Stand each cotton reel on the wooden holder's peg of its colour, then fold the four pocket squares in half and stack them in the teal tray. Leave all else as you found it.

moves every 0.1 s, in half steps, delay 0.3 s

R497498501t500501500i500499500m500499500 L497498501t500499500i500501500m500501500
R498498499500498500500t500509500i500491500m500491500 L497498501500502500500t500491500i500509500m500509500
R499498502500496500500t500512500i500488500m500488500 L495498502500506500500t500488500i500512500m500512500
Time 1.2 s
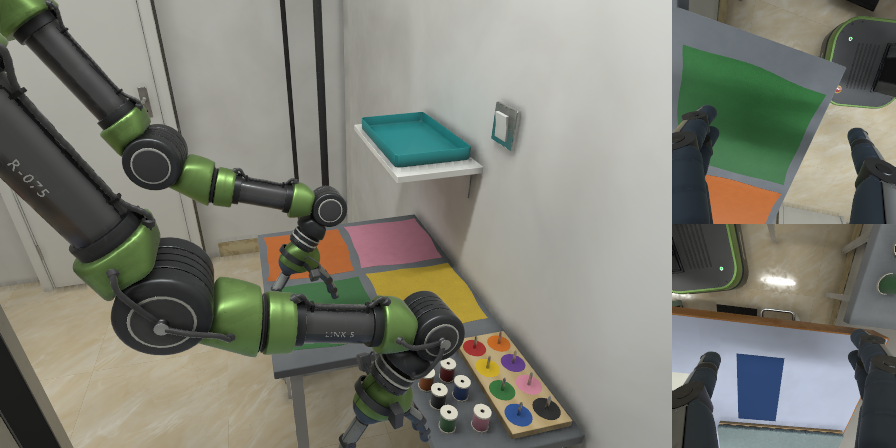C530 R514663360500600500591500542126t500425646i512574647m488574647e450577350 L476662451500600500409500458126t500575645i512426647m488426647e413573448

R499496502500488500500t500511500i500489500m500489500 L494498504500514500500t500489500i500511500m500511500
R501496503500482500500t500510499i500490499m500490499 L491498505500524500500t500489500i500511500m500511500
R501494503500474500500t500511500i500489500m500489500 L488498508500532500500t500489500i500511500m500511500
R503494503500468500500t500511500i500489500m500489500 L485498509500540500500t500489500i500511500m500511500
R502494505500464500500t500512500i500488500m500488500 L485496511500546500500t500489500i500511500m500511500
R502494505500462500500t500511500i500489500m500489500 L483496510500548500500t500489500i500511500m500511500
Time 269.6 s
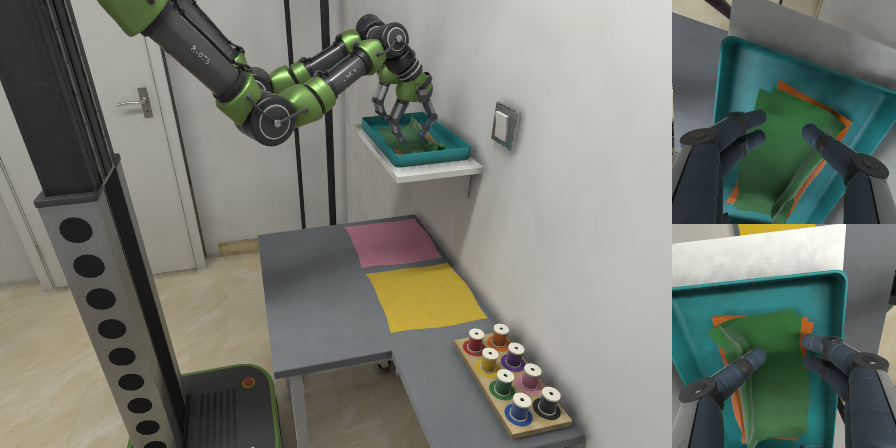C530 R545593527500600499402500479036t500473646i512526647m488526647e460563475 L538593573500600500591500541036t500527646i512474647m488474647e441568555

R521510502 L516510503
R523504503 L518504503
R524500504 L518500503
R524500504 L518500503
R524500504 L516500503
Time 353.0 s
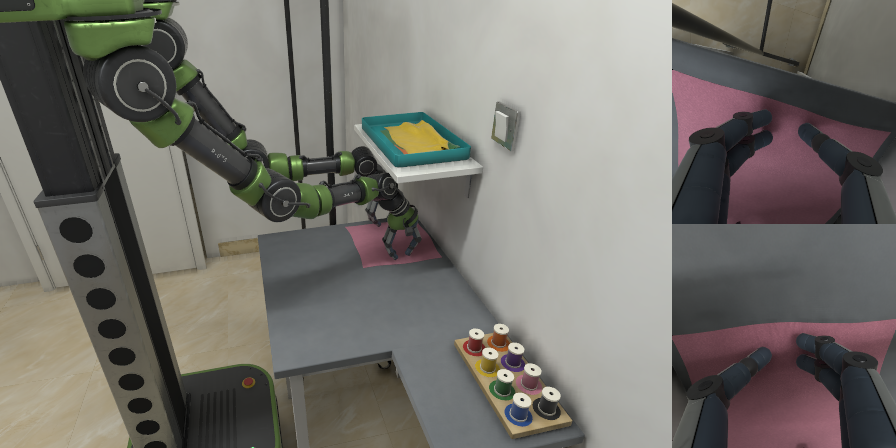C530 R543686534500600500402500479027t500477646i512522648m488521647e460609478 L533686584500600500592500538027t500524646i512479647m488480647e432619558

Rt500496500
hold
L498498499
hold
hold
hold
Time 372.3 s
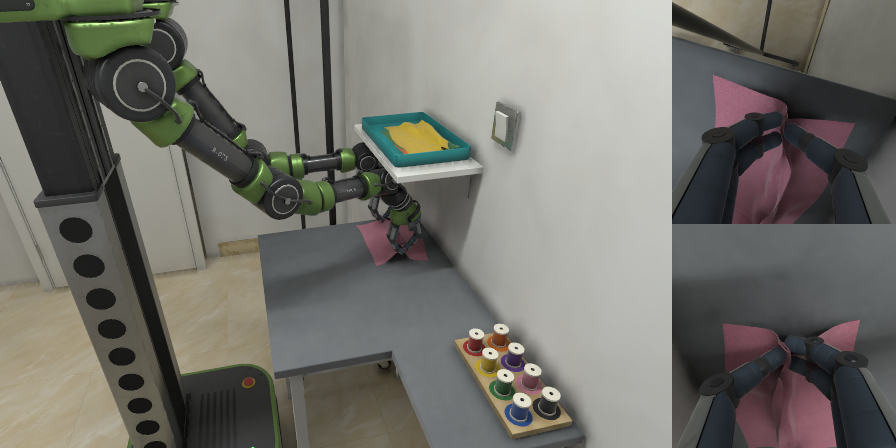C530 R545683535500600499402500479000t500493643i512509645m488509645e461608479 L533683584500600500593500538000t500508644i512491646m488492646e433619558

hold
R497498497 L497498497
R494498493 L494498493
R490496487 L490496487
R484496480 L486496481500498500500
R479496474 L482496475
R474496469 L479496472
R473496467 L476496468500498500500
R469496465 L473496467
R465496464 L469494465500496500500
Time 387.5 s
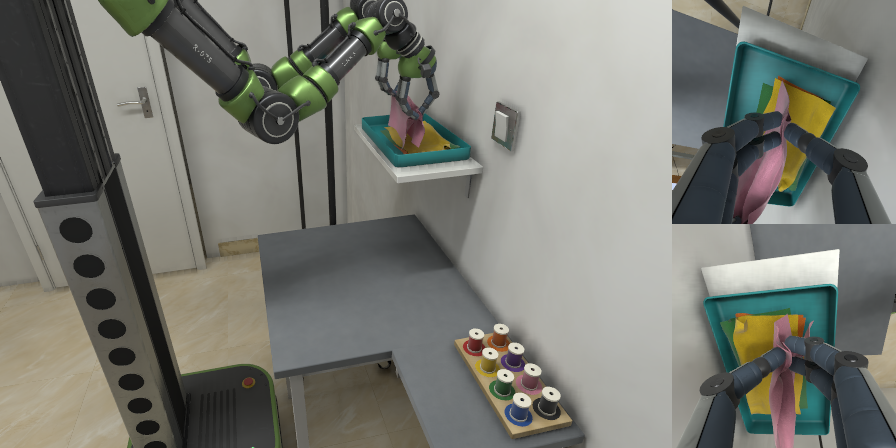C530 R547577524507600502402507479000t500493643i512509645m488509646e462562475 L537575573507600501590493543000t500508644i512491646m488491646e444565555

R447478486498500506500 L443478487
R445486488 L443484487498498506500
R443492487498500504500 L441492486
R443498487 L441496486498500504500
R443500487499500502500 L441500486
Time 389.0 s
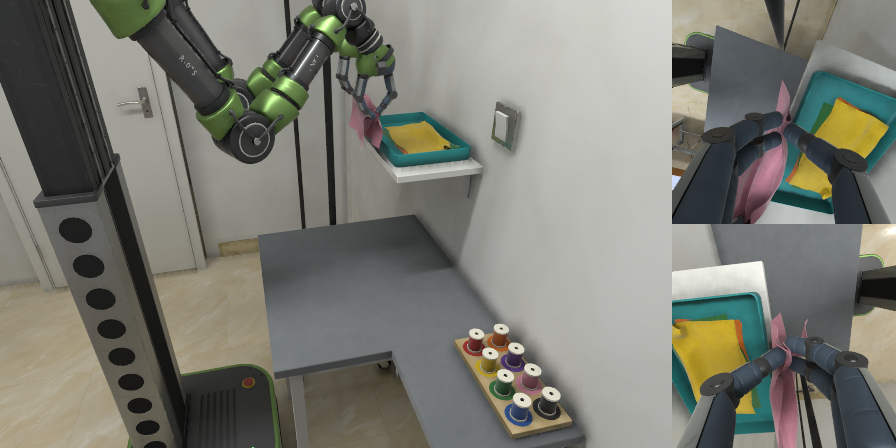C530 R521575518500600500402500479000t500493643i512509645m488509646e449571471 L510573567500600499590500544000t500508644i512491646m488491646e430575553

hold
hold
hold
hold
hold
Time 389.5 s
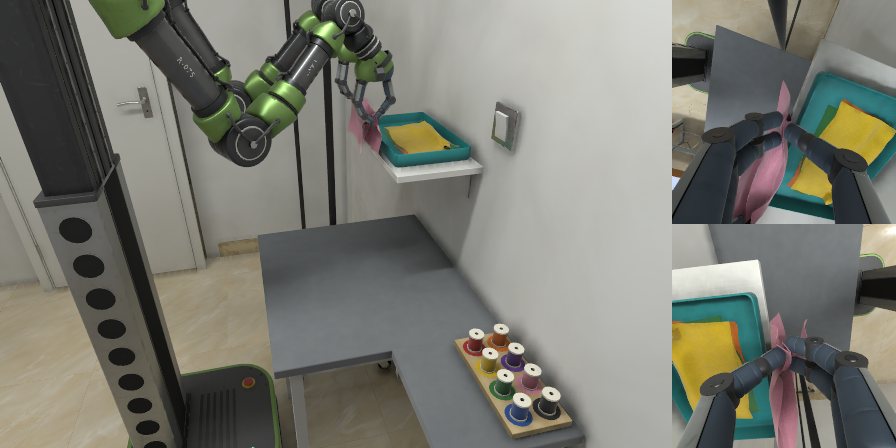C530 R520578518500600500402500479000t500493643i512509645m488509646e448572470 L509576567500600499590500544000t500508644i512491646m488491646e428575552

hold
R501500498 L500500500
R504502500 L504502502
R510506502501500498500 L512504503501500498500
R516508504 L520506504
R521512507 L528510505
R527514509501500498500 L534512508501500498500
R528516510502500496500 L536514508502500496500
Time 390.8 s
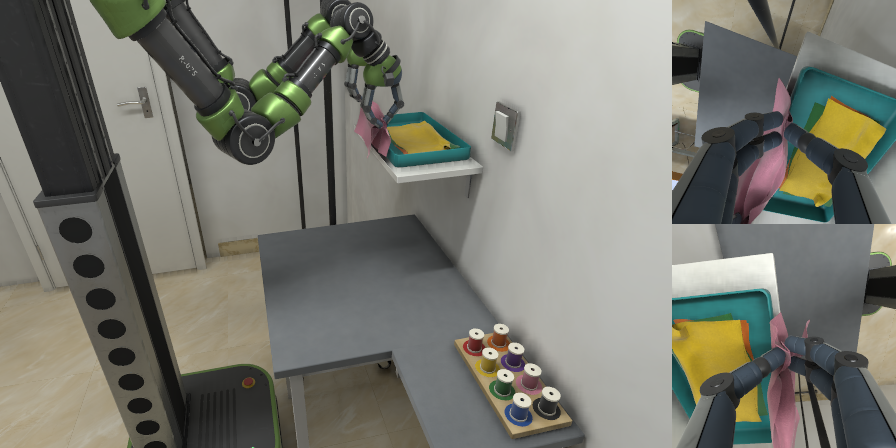C530 R526581520501600500402502479000t500493643i512509645m488509646e450571470 L517579569501600500590499544000t500508644i512491646m488491646e431574553

R532514507502500496500 L540514508500502496500
R530514506502500494500 L540516508500502496500
R530514506 L538516507500502494500
R528516505502500494500 L536518507
R526516505500500494500 L536516507502502494500
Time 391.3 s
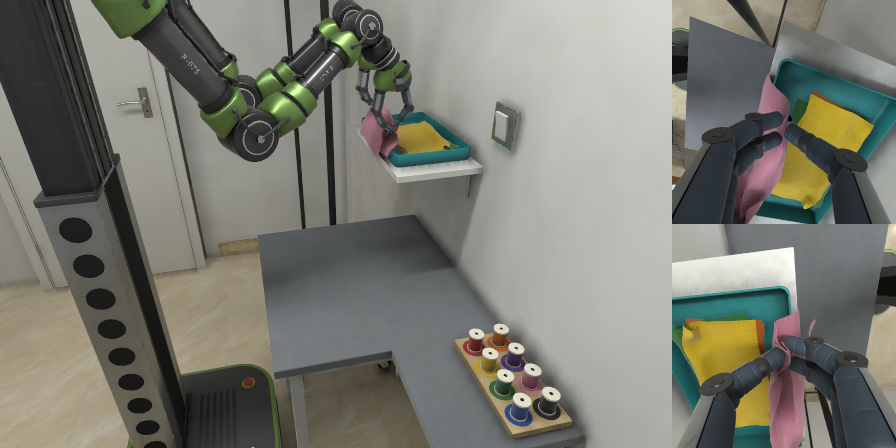C530 R532584521503600501402503479000t500493643i512509645m488509646e452570471 L524581571503600501590497543000t500508644i512491646m488491646e434572554

R526516505 L536518507502502494500
R527518503500500494500 L534520506502502494500
R527518503 L534520506502502494500
R526518505502500494500 L534520506500500494500
R526516505502500494500 L534520506500500494500
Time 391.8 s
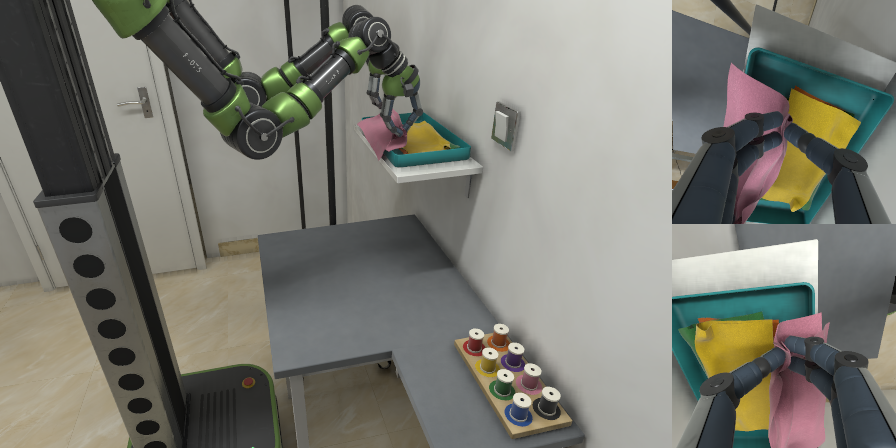C530 R539588523507600502402507479000t500493643i512509645m488509646e454569471 L533585573506600501590494542000t500508644i512491646m488491646e437570555

R524516504502500494500 L532520507500502494500
R523514503500500494500 L528518505502502494500
R521514502500500494500 L528518505502502494500
R520514504 L528518505502502494500
R520514504502500494500 L528518505502502494500
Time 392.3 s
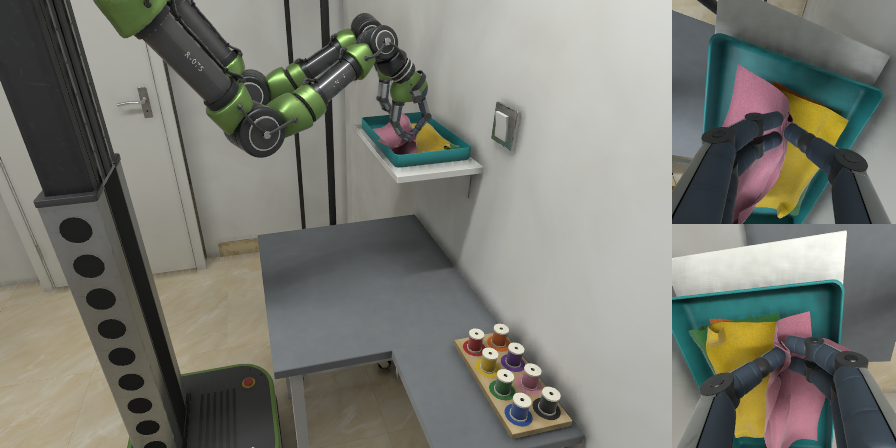C530 R544591524510599503403510479000t500493643i512509645m488509646e455568472 L540590574510600502591491541000t500508644i512491646m488491646e439569555

R522514505 L528516505502502494500
R523512503502500494500 L526516505500502494500
R521510502 L524514504
R521508502500500496500 L524512504500500496500
R518506503500500496500 L523508503502500496500
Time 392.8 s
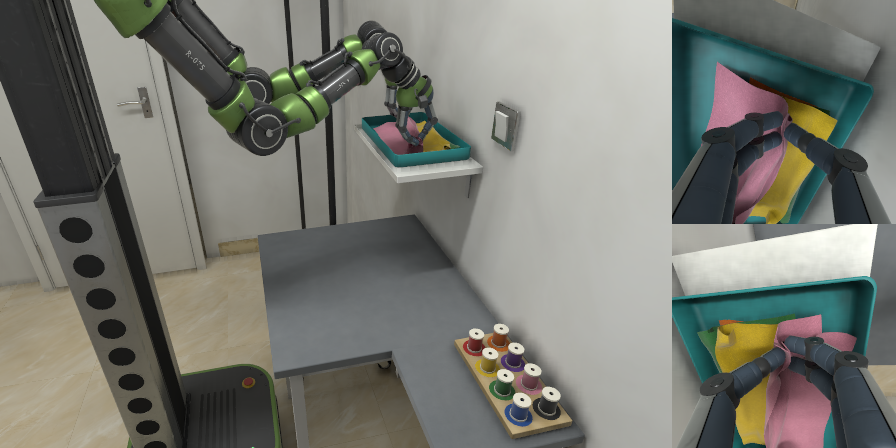C530 R548594525513599503403513479000t500493643i512509645m488509646e457567472 L546593576513599503591487540000t500508644i512491646m488491646e441568556

R516504503 L520504504502500494500
R514502502502500496500 L518502503
R511500500502500496500 L513500501
R507500499 L508500501
hold
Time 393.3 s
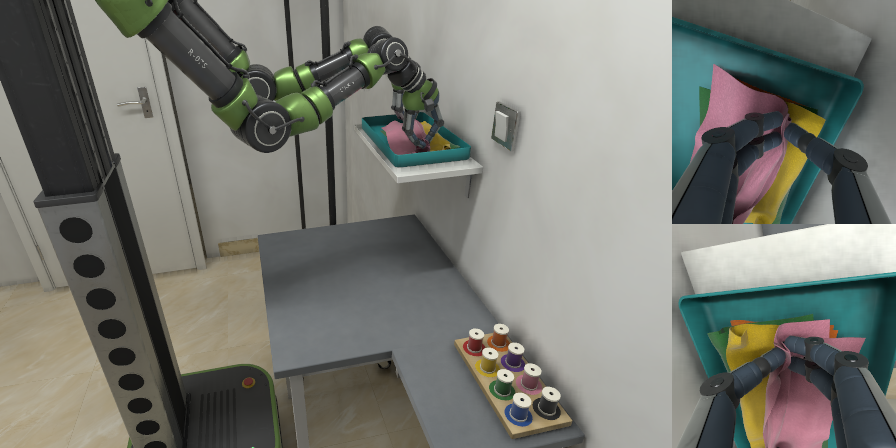C530 R553597526516599503403516479000t500493643i512509645m488509646e458566473 L552596577516599503591484539000t500508644i512491646m488491646e444566556

hold
R498498499
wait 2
R498498499t500504499i500497499m500496498 L499498497t500494498i500506498m500505498
R501498498t500498501i500501501m500500499 Lt500500499i500501499m500501499
R504498500t500490503i500508502m500507501 L501498498500500494500t500507501i500495500m500495500
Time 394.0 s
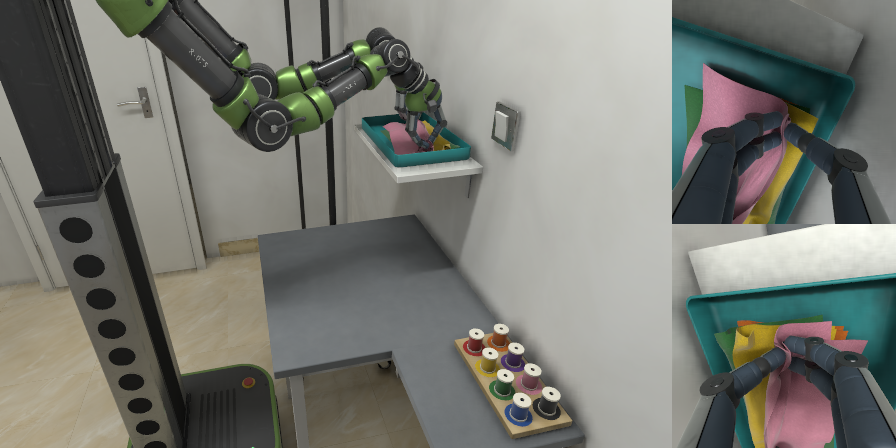C530 R555597527517598504404517480000t500493643i512509645m488509646e459565473 L554597577517598504590483539000t500508644i512491646m488491646e445565556

R507496499i500507501 L500498500503500488500t500508502i500495501m500494501
R513496501501500498500t500486502i500511501m500512502 L500496500503500484500t500511502i500492501m500491501
R516494503502500496500t500494501i500504501m500505501 L502496501503500482500t500506501m500494501
R520494504501500492500t500493500i500506500m500507500 L504494500504500480500
R524494504502500490500i500504500 L504494500504500480500
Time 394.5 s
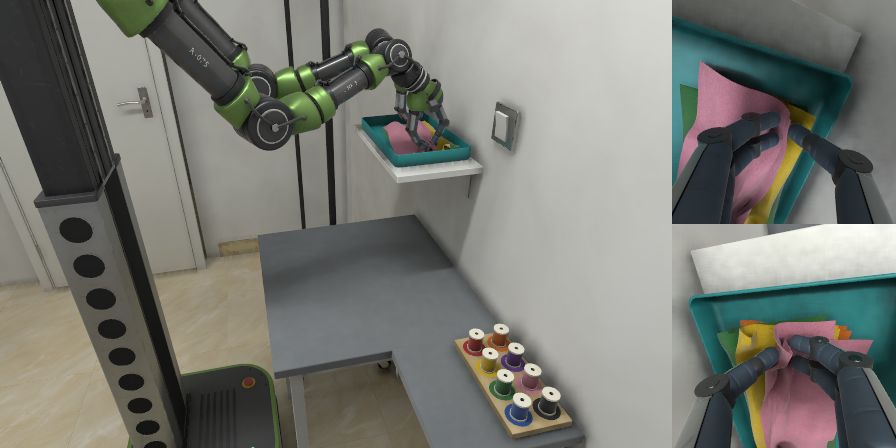C530 R556597527517598504404517480013t500485645i512515646m488515646e460565473 L554597577520598504590480539010t500514645i512487646m488487646e444566556

R526496505503500488500 L505496498504500480500
R528496505503500488500 L504494500506500481500
R526494505504500486500 L504494500505500483500
R524492504503500488500 L504492500504500486500
R520488504503500488500 L503488499502500490500
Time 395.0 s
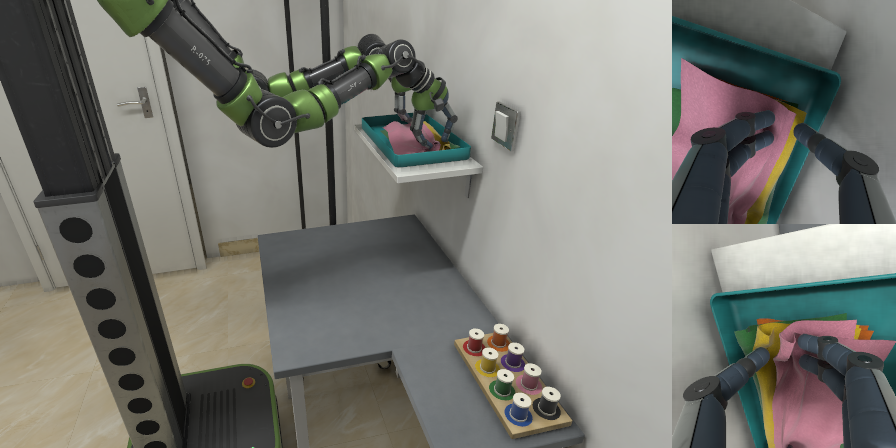C530 R561596528522597505405523480029t500476646i512522647m488523646e461564474 L556596578533594506586468539019t500519645i512482646m488483647e439569555

R514482502502500490500 L499484497
R506476500 L496476498500500500500
R499470497 L494470498
R496474498 L494474498
L494484498499500502500
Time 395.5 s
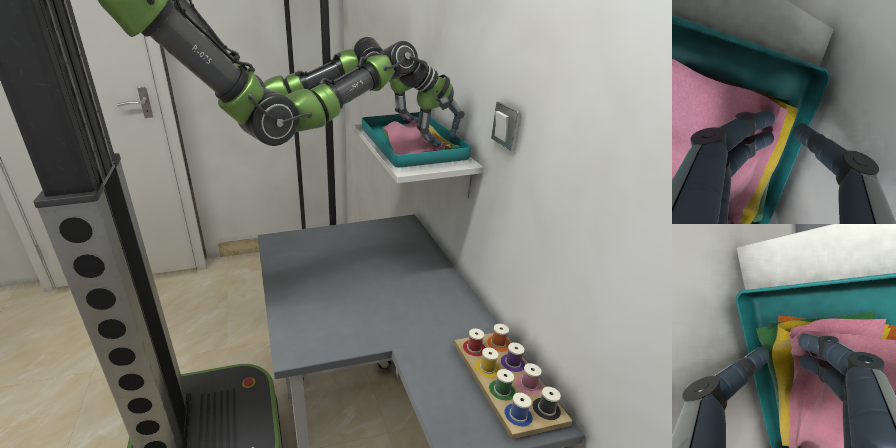C530 R566594529529595507407530480030t500476646i512523647m488523646e462563474 L557594578540591508584460538019t500519645i512482646m488483647e436571555

hold
hold
hold
R494492498499500502500 L494492498498500504500t500504500i500496500m500496500
R491484496498500504500 L491484496499498508500t500506500i500495500m500494500
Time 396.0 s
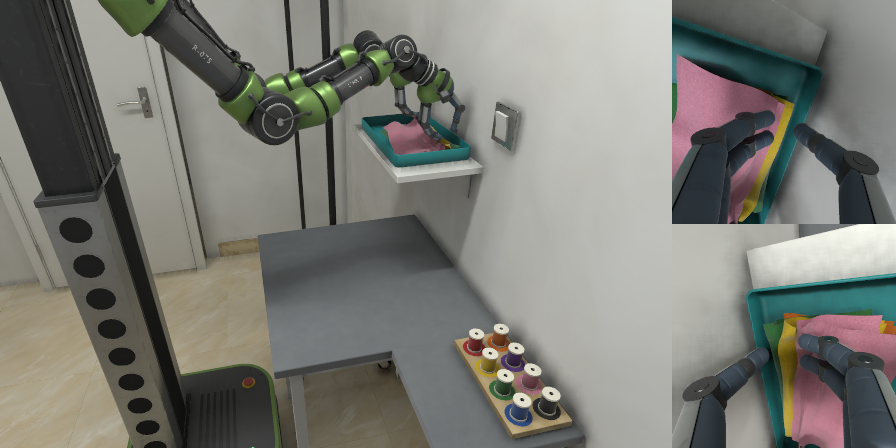C530 R566591529530595507407531480030t500476646i512523647m488523646e462563474 L556591578538592508584462538019t500519645i512482646m488483647e437570555

R484472496500500506500 L484472496496498514500t500505500i500495500
R481464494499500508500t500496500i500504500m500503500 L479464493496498520500t500503500
R473460493498500510500 L471458492495498522500t500504500i500495500m500495500
R466458492497500512500i500503500m500503500 L464458492494498524500m500496500
R453460489497500516500 L453460489494498524500
R441462486497500518500 L441462486494498524500
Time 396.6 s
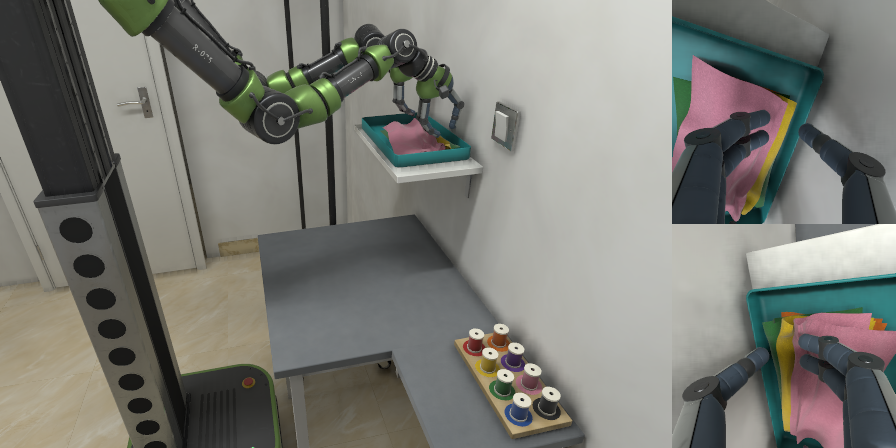C530 R564588528528596506406528480031t500475646i512523647m488523646e463562475 L555588577533594507586467539029t500524646i512478646m488477647e439569555

R431466484495500522500 L431466484494498524500
R427468482495500522500 L427468482495498522500
R431472484495500522500 L429472483496498520500
R437476484497500518500 L436476486497498518500
R453482489496500514500 L451482488496498514500
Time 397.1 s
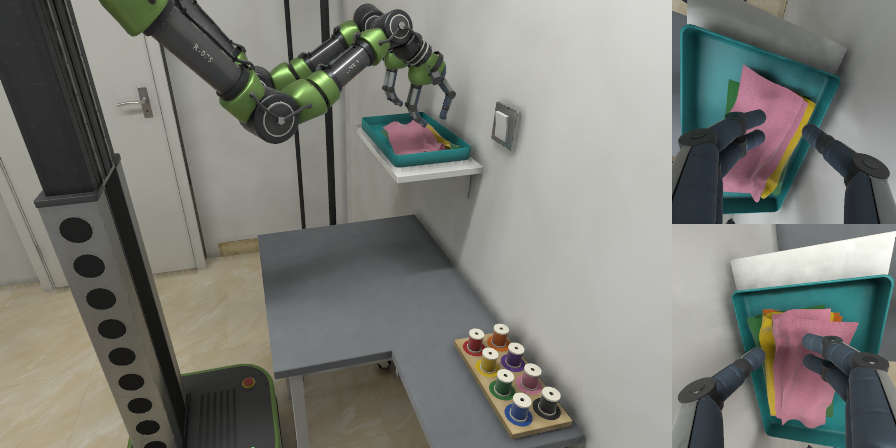C530 R556581527518598504404518480037t500472646i512526647m488526647e462562475 L545580575518598504589482541037t500527646i512474647m488474647e442567555

R464486492498500510500 L466486492497500512500
L481492494
hold
hold
L496498498
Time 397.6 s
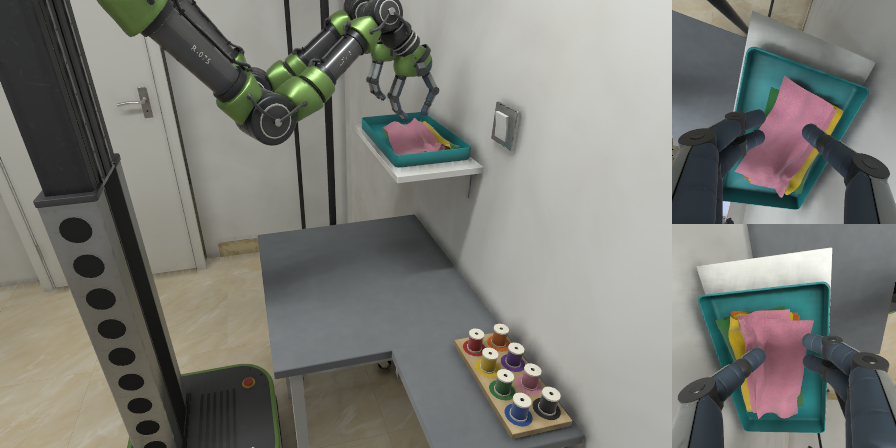C530 R544576524507600502402507479037t500472646i512526647m488526647e461563475 L534576573507600501590493543037t500527646i512473647m488473647e441568555

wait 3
R497504501499500502500
R498514504
R500532511498500504500
R501548518500500506500
R503564525499500508500
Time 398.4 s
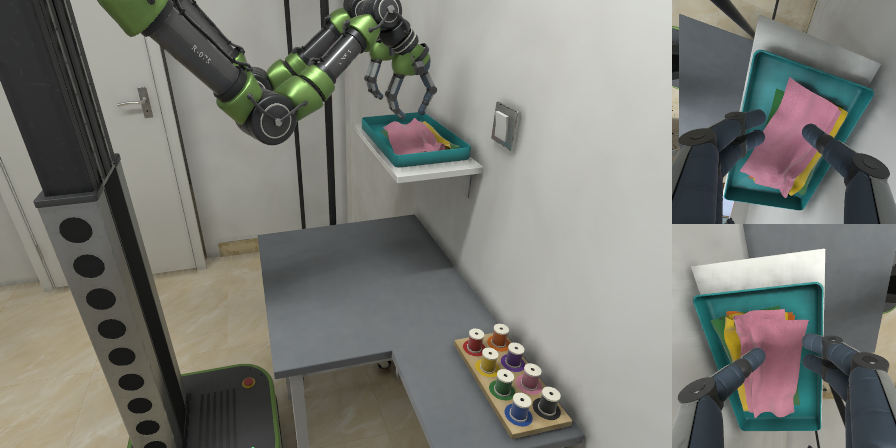C530 R543576524505600501402505479037t500472646i512526647m488526647e461563475 L533576573505600501590495542037t500527646i512474647m488473647e441568555

R503574529499500508500
R504572528499500508500
R502566520
R502554512
R500546504
